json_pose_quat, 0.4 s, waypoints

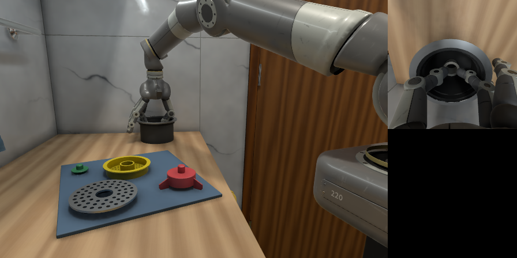R 271 -728 57, 0 -5 -100, 99 -12 0, 18, tips 0 -21 176, 30 98 175, 0 20 178, -30 96 175. Base. Camera 463 189 262, -34 -91 -23, -94 35 0
{"arm": {"position": [0.271, -0.728, 0.057], "rotation": [0.019, 0.749, 0.662, -0.019], "gripper": 0.018, "thumb": [0.000, -0.021, 0.176], "index": [0.030, 0.098, 0.175], "middle": [0.000, 0.020, 0.178], "ring": [-0.030, 0.096, 0.175]}, "base": [0.000, 0.000, 0.000]}

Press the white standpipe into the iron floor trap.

{"arm": {"rotation": [0.018, 0.749, 0.662, -0.019], "gripper": 0.027, "thumb": [0.000, -0.026, 0.176], "index": [0.030, 0.124, 0.158], "middle": [0.000, 0.024, 0.178], "ring": [-0.030, 0.122, 0.159]}}
